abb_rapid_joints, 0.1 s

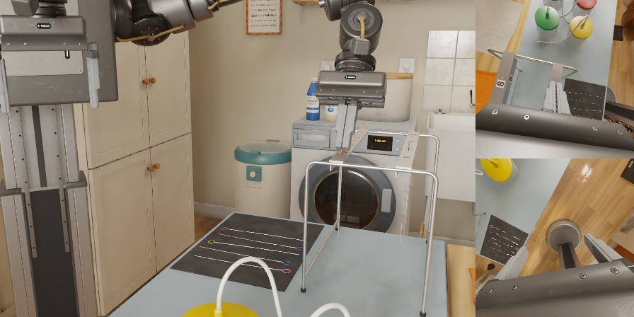R joints 139 -12 -131 100 -31 40 -155, 456 34 1178, 0 0 -100, 0 -100 0, 110. L joints -47 117 28 94 -36 25 80, 557 477 1099, 35 -36 -87, -71 -70 0, 0. Torso joints 832. Camera 1192 27 1263, -90 37 -24, 38 92 -1
T_ROB_R: MoveAbsJ [139.0,-11.9,-130.6,99.6,-31.1,39.6,-155.0], vmax, fine, tool0;
T_ROB_R: g_MoveTo 110.0;
T_ROB_L: MoveAbsJ [-47.0,117.2,28.0,94.5,-35.5,24.7,80.5], vmax, fine, tool0;
T_ROB_L: g_MoveTo 0.5;
Set_torso [831.9];

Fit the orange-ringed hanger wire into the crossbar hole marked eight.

T_ROB_R: MoveAbsJ [139.1,-11.8,-130.5,99.8,-31.1,39.5,-154.9], vmax, fine, tool0;
T_ROB_L: MoveAbsJ [-44.4,117.4,27.9,94.8,-37.5,25.6,80.9], vmax, fine, tool0;
